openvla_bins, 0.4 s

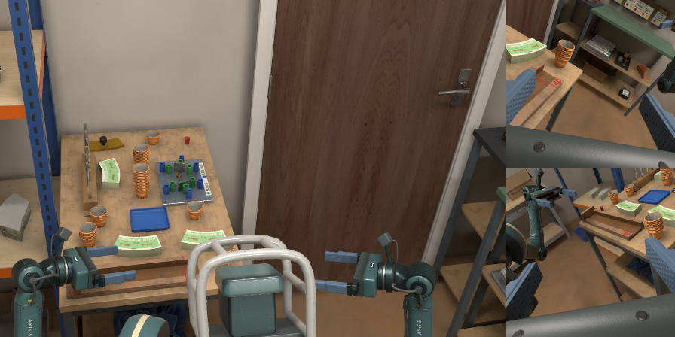R 162 229 1476, -95 -5 31, 30 -40 87, 110. L -307 218 1519, 85 -5 52, 50 37 -78, 110. Base. Camera 1287, 7 -80 -59

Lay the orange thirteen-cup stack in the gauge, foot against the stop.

128 124 125 128 128 128 255 128 125 126 128 128 128 255 128 128 128
